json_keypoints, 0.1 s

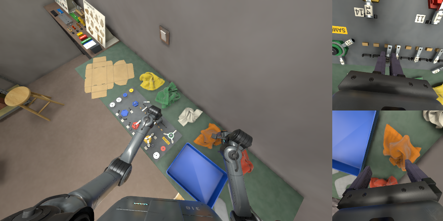R 300 -331 204, 0 0 -100, 100 0 0, 94. L 456 92 65, 0 0 -100, 74 67 0, 17. Base. Camera 216 3 928, 36 2 -93, 7 -100 0
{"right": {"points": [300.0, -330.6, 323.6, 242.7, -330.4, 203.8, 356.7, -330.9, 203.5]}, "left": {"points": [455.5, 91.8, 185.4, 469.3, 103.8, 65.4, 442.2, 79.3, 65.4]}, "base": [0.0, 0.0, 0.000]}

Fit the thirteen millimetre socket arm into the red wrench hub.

{"right": {"points": [299.9, -330.0, 323.4, 242.5, -329.9, 203.6, 356.5, -330.3, 203.3]}, "left": {"points": [441.7, 121.0, 211.4, 451.1, 124.5, 91.4, 432.6, 116.9, 91.4]}, "base": [-0.1, 0.1, 0.000]}
